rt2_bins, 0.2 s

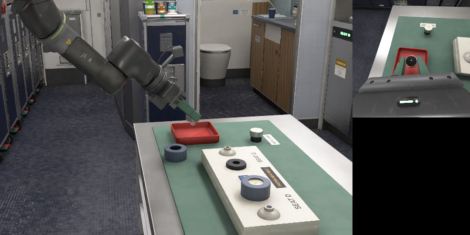R 469 441 73, 63 32 -70, 45 -89 0, 31. Camera 547 -599 416, -11 94 -32, 99 11 -1

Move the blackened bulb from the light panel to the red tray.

0 129 128 119 128 128 128 205
